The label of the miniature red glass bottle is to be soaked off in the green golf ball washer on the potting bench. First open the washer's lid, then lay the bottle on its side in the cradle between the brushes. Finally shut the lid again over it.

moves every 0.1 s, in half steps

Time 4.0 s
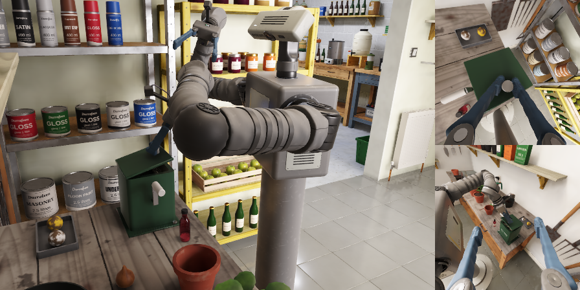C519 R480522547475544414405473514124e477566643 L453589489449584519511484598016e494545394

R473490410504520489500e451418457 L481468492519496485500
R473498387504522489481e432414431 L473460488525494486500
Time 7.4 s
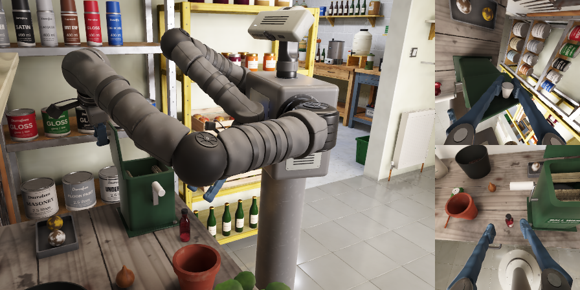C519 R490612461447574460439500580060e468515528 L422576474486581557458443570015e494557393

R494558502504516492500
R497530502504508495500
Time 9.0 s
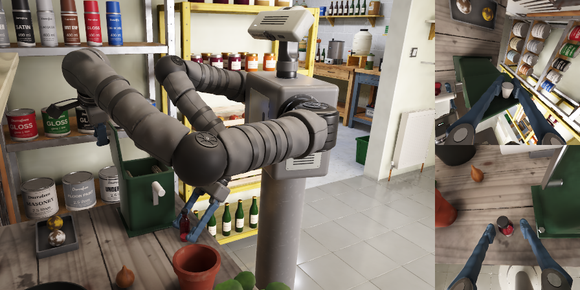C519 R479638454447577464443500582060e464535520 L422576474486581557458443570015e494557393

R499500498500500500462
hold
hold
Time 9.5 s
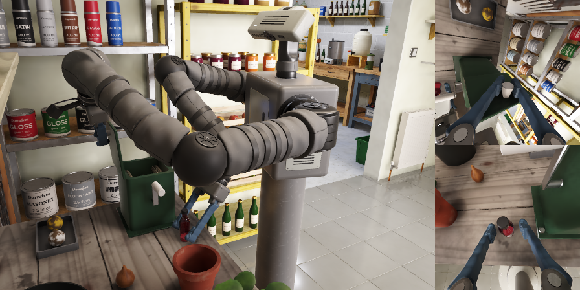C519 R479638454447577464443500582047e464535520 L422576474486581557458443570015e494557393

hold
hold
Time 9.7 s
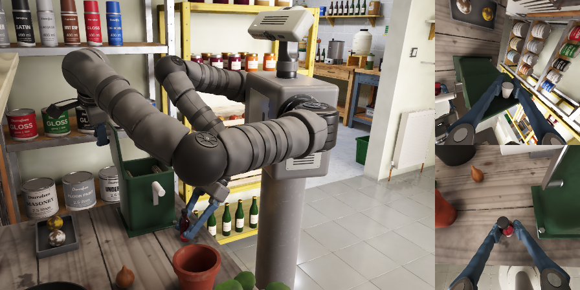C519 R479638454447577464443500582028e464535520 L422576474486581557458443570015e494557393

hold
R500500500500500500491
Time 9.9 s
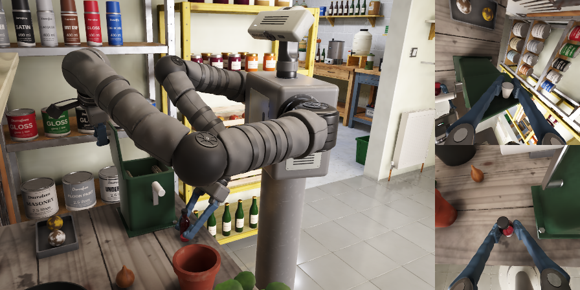C519 R479638454447577464443500582028e464535520 L422576474486581557458443570015e494557393

hold
hold
R504486502499504496500
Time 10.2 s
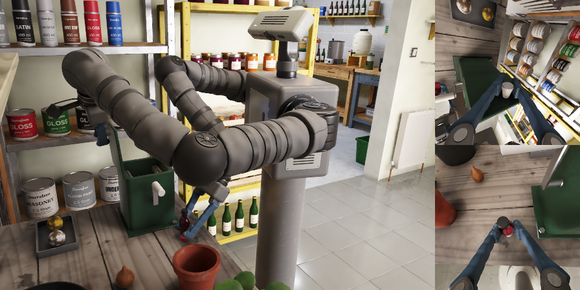C519 R479638454447577464443500582028e464535520 L422576474486581557458443570015e494557393

R506470505497510490500
R510448507494518479500
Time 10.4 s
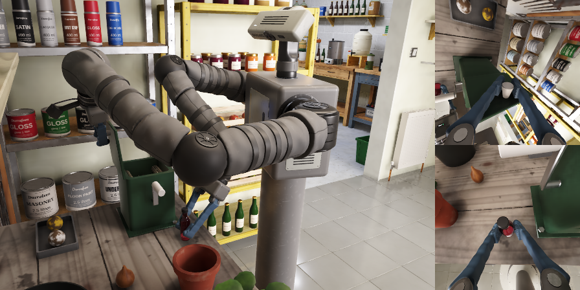C519 R479636455448577464445501583028e464535522 L422576474486581557458443570015e494557393

R515434509492526470500
R515422509490530465500e467480566
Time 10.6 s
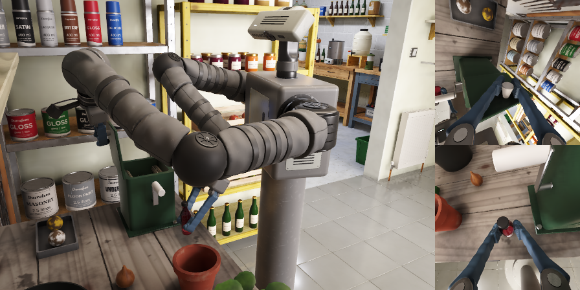C519 R480631455451580466451507587028e461533526 L422576474486581557458443570015e494557393

R515414509491532462500
R512408506491532462500
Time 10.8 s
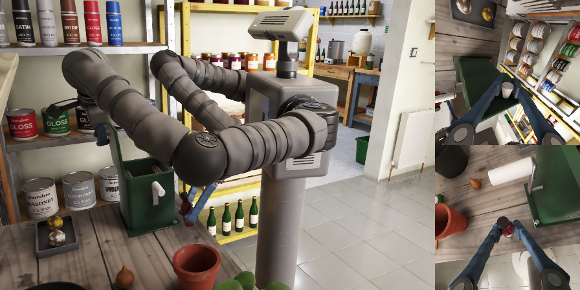C519 R482624456457584468460514590028e459531531 L422576474486581557458443570015e494557393

R511406504489534460500
R508406501489534460500
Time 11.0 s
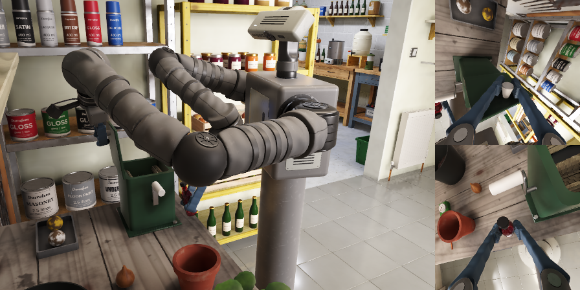C519 R482617457463588469470521593028e456530537 L422576474486581557458443570015e494557393

R506406501491534462500
R503406500491532462500
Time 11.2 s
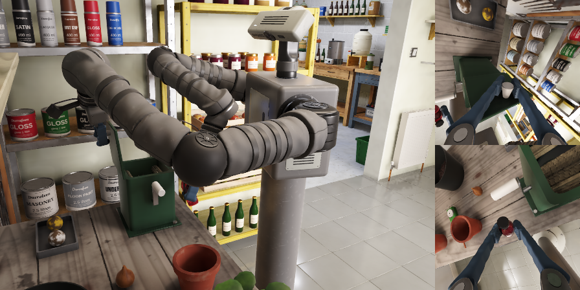C519 R483609457470591470482526595028e454530542 L422576474486581557458443570015e494557393

R504406502491532462500
R500406503491532462500
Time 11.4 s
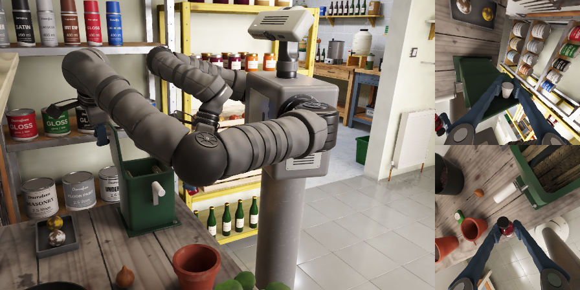C519 R483601457477593470494530595028e453530546 L422576474486581557458443570015e494557393

R495406506489532460500
R486408511489534460500
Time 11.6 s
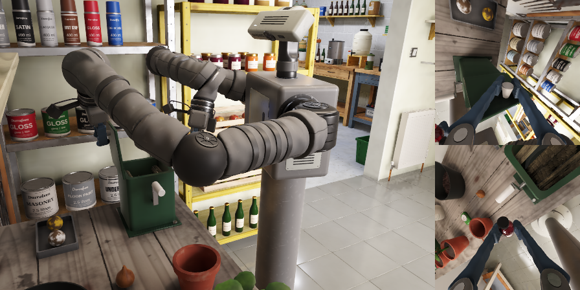C519 R483594457485594469506533594028e452530550 L422576474486581557458443570015e494557393

R476412518489534460500
R462424526491532462500
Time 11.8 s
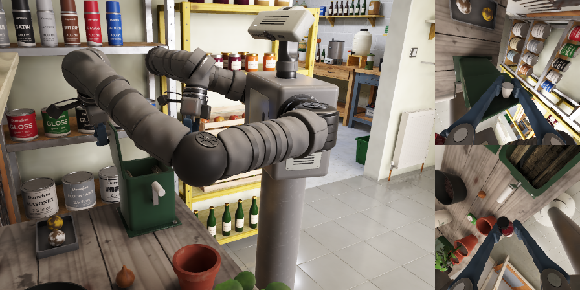C519 R482586458492594467519534592028e450531555 L422576474486581557458443570015e494557393

R450438536491532462500
R437458543491532462500
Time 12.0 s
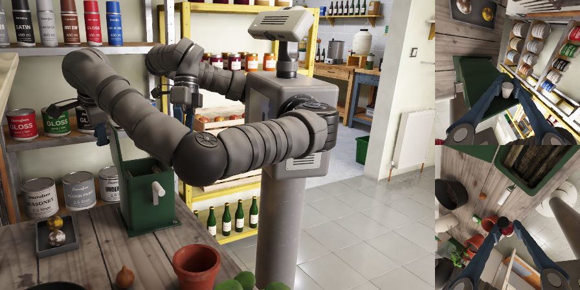C519 R478581461499594465530534589028e449533561 L422576474486581557458443570015e494557393

R431474548491534462500
R427492549492534460500
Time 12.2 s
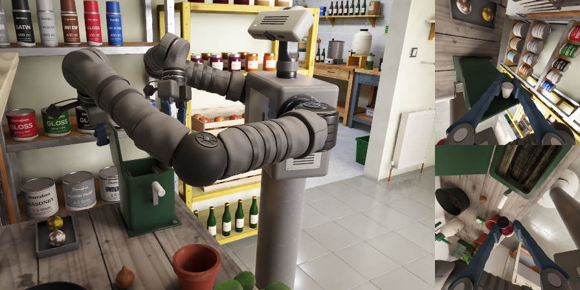C519 R473578465506592462542532585028e447537568 L422576474486581557458443570015e494557393

R425504550492534460500
R427520549491532462500
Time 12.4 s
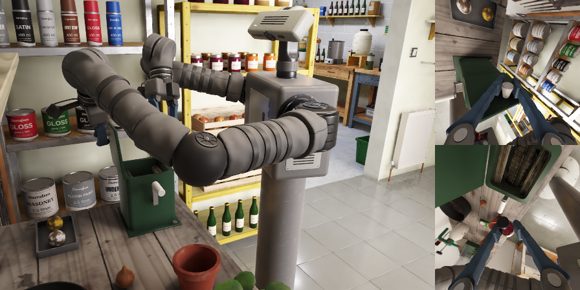C519 R467578469513590459554529579028e446542575 L422576474486581557458443570015e494557393

R430532546491532462500
R438548540491532462500
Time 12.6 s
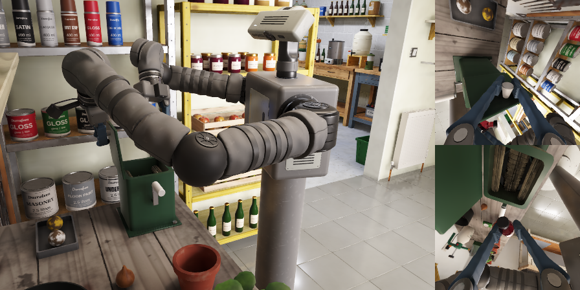C519 R461580473518587455563525573028e445548582 L422576474486581557458443570015e494557393

R448560535491534462500
R461566525491534462500
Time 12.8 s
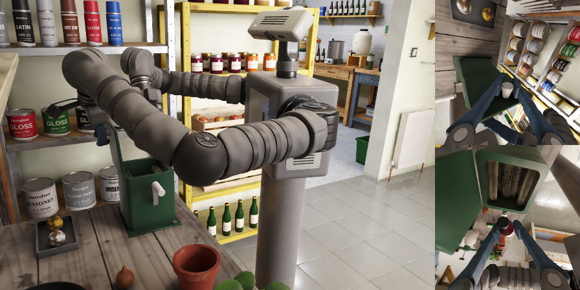C519 R456584476524584451572519566028e445555587 L422576474486581557458443570015e494557393

R472564519491534462500
R479556511491534462500
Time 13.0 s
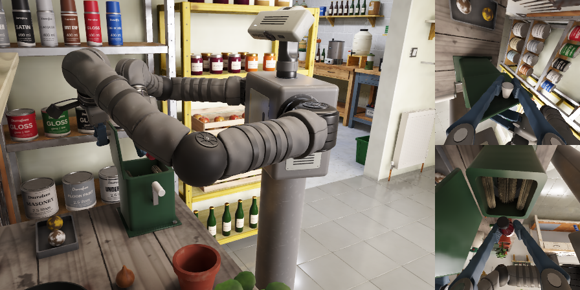C519 R453590478527579446580512559028e446563592 L422576474486581557458443570015e494557393

R483548511490532465500
R489532506493522475500
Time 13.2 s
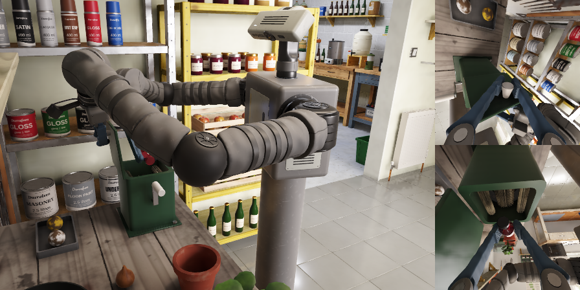C519 R452594479530575441586505550028e448569595 L422576474486581557458443570015e494557393

hold
hold
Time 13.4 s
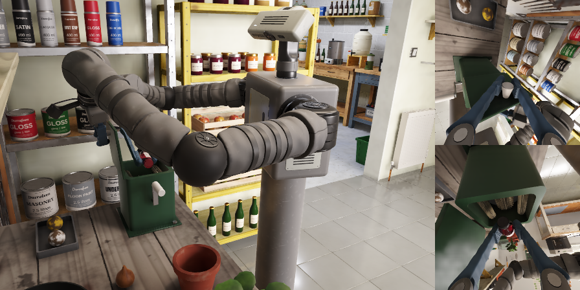C519 R451596479532572438589501546028e449573597 L422576474486581557458443570015e494557393

hold
hold
R500524500
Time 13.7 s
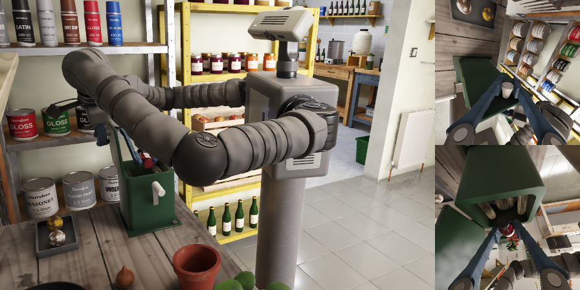C519 R451596479532572438589500546028e449573597 L422576474486581557458443570015e494557393

R499546498
R500564500
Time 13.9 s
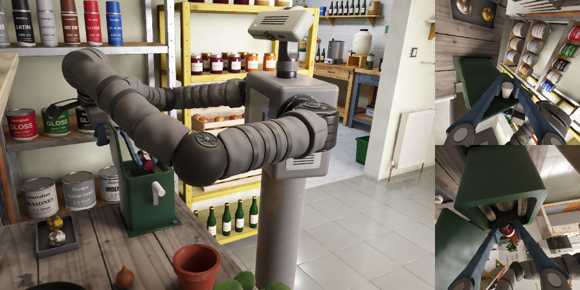C519 R451599479532572438589500546028e449574597 L422576474486581557458443570015e494557393

R499562498
R500554500
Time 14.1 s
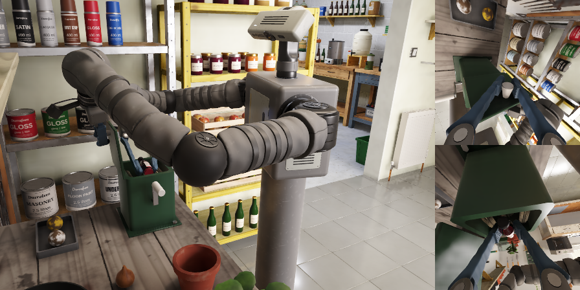C519 R451604479532572438589500546028e450577598 L422576474486581557458443570015e494557393

R500544500
R500534500
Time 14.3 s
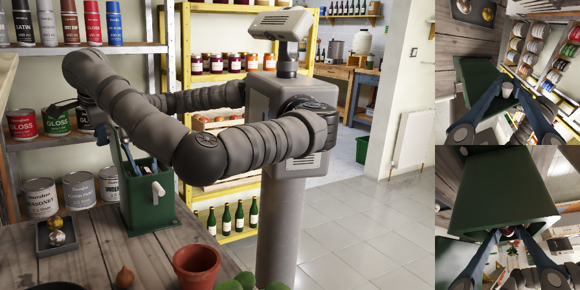C519 R451608479532572438589500546028e450579598 L422576474486581557458443570015e494557393

R500526500
hold
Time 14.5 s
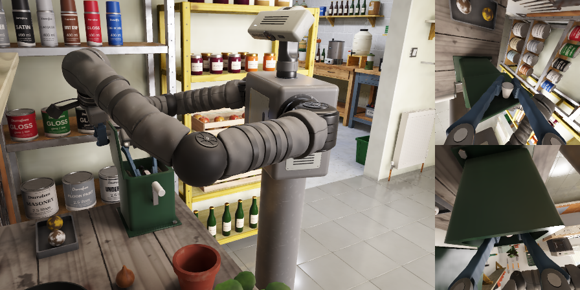C519 R451610479532572438589501546028e450580598 L422576474486581557458443570015e494557393

hold
R500510500502502499500
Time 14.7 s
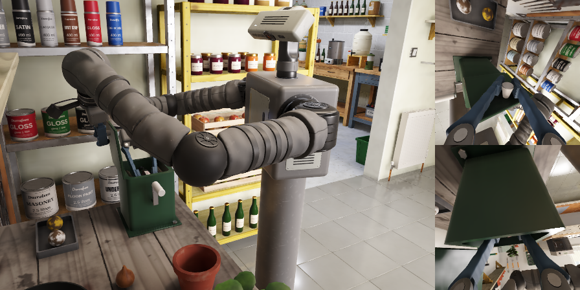C519 R451610479532571438589501546028e451581599 L422576474486581557458443570015e494557393

hold
hold
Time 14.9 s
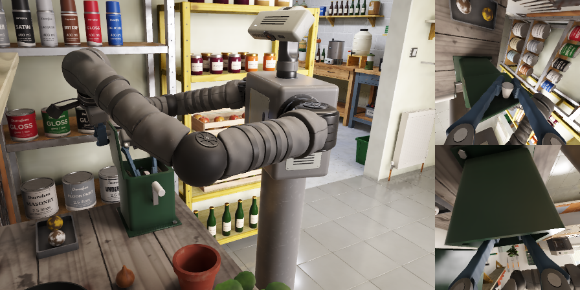C519 R451610479532571437589501546028e451581599 L422576474486581557458443570015e494557393

R500508500503500500500
R500508500503500500510
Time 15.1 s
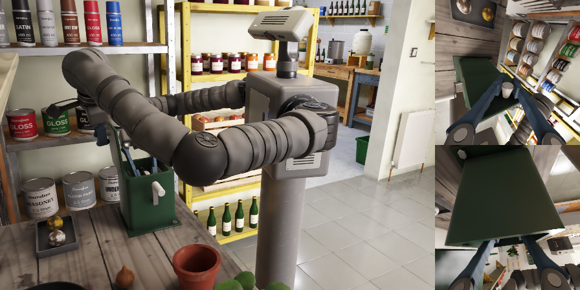C519 R451610479532571437589501546028e451581599 L422576474486581557458443570015e494557393

R500506500503500500506
hold
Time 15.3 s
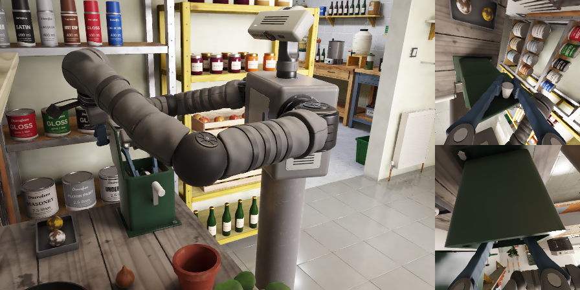C519 R451611479532571438589500546034e451581599 L422576474486581557458443570015e494557393

R500500497
hold
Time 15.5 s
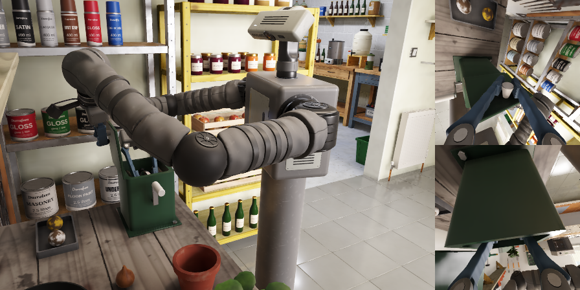C519 R451611479532572438589500546034e451581599 L422576474486581557458443570015e494557393

R502498499
R500488500
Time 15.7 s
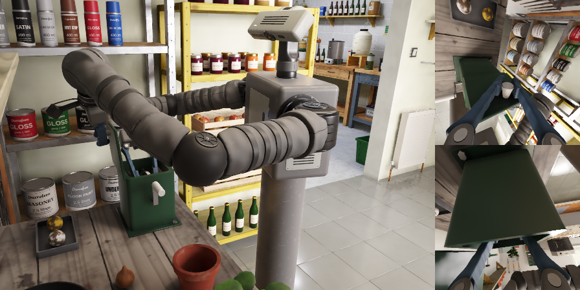C519 R451611479532572438589500546034e451581599 L422576474486581557458443570015e494557393

R498472501
R498450504
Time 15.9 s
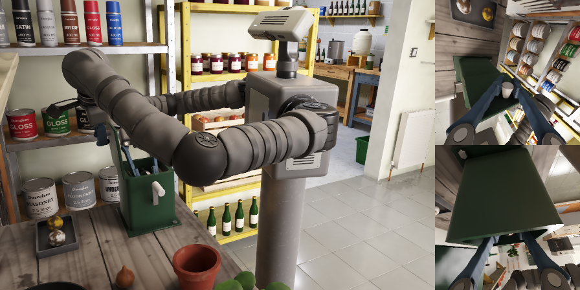C519 R451609479532572438589500546034e450580599 L422576474486581557458443570015e494557393

R495426509
R489406521497500500500
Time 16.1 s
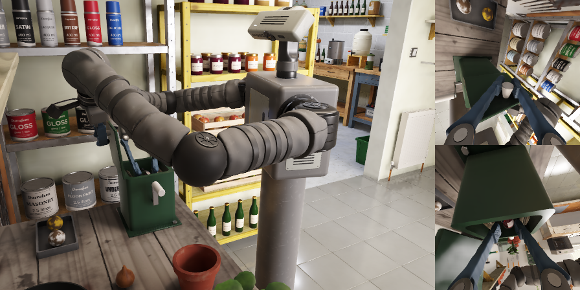C519 R451603480532572438589500546034e450578599 L422576474486581557458443570015e494557393

R479394539492500496500
R469404562487500493511
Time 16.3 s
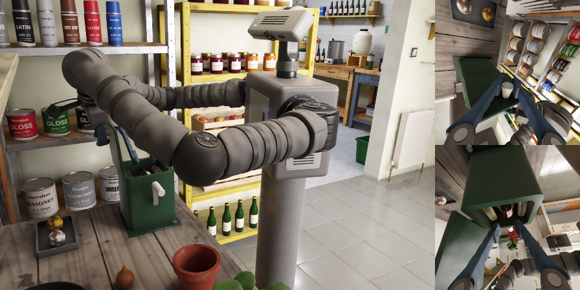C519 R449594483532570436589501546034e450574600 L422576474486581557458443570015e494557393

R456424584485500491500
R447450604483498491526
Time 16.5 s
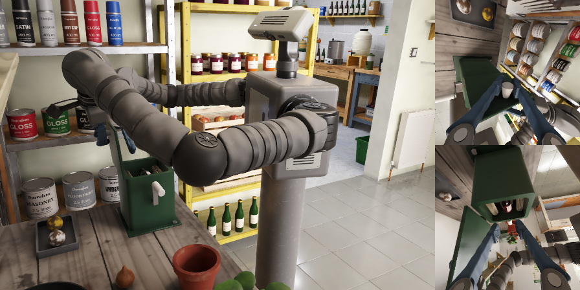C519 R445588490534567434589500545048e451572605 L422576474486581557458443570015e494557393

R441468614483498491500
R441480614483500491500
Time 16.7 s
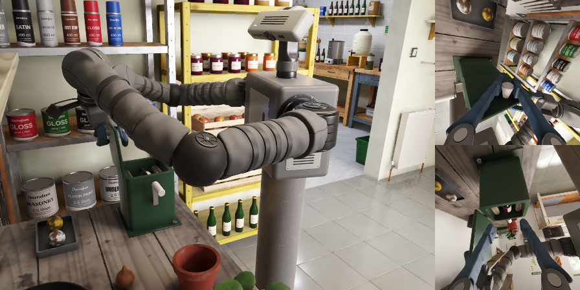C519 R440585500536562430589500546060e454572612 L422576474486581557458443570015e494557393

R443486607484500492500
R456490584487500493500
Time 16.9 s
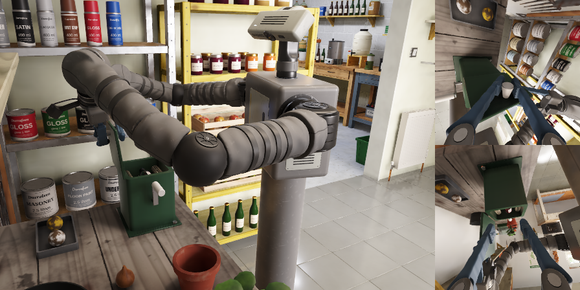C519 R436584508537558427589500546060e458573618 L422576474486581557458443570015e494557393

R473494554
hold
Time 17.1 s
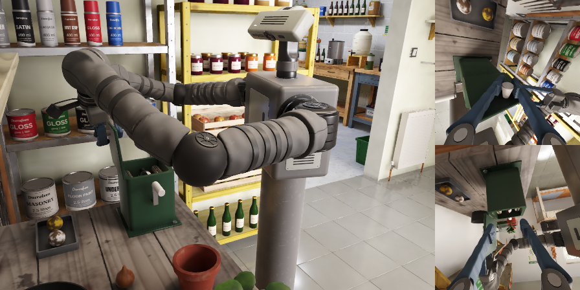C519 R434584513538556426589500546060e460573622 L422576474486581557458443570015e494557393

hold
hold
hold
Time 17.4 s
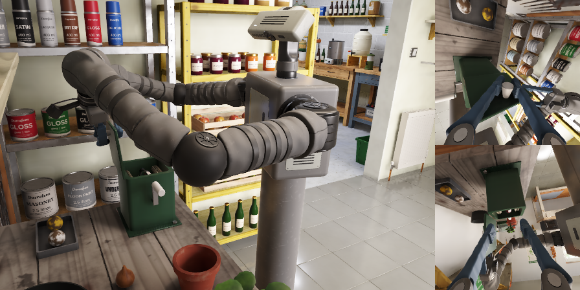C519 R434584513538556426589500546060e460573622 L422576474486581557458443570015e494557393

L510496503496504505500
L522494509493508513500
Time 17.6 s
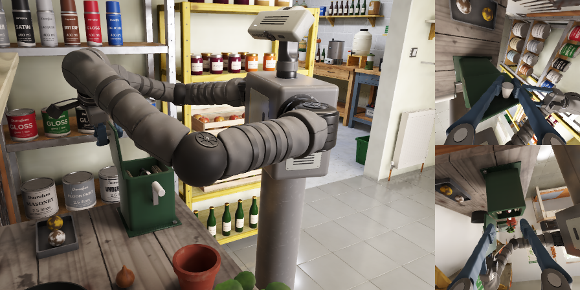C519 R433584513538556426589500546060e460573622 L422576474486581557458443570015e494557393

L542490518485514524500
L559490528480520530500
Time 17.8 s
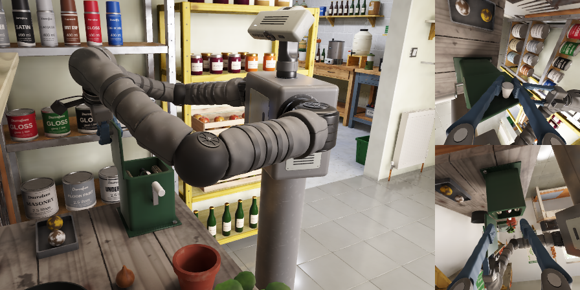C519 R434584513538556426589500546060e460573622 L424576475482581555463442573015e495557392

L570494532476524534500
L575502535472524536500
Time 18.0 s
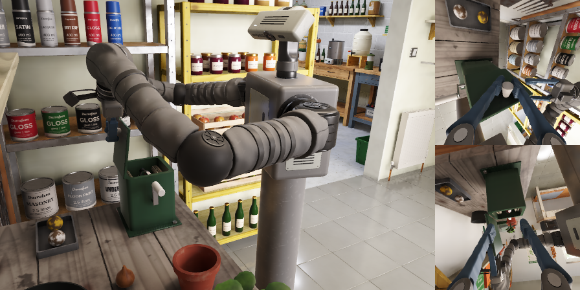C519 R434584513538556426589500546060e460573622 L429574478477583551474444579015e497555390

L575512535471522535500
L574522534468522534500
